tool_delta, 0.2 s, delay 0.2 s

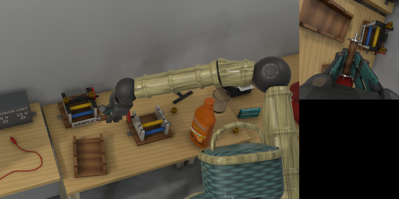R -50 1207 1025, -23 94 27, -24 -32 92, 20. Camera 1356, 6 73 68, 100 -8 0

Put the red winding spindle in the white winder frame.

R407526495501501493496
